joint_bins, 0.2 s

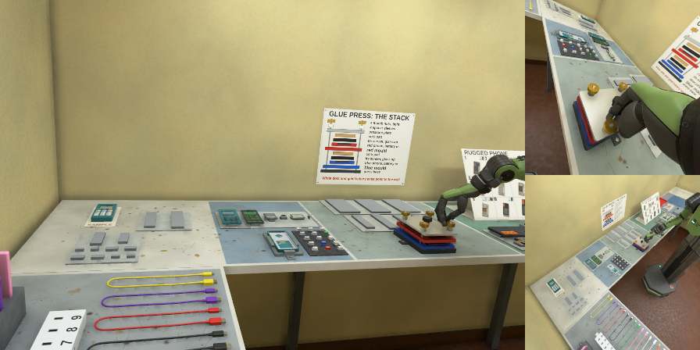R joints -36 25 126 -53 40, 301 -255 88, 4 7 -100, 95 -30 2, 0, tips 5 58 113, 22 57 126, 4 61 127, -13 54 122. Torso joints 825. Base. Camera 534 1052 478, 28 -93 -23, -95 -30 7

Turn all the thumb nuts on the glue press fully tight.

129 127 128 127 126 85 126 108 133 128 143 131 127 137 129 128 135 128 128 128 128 128
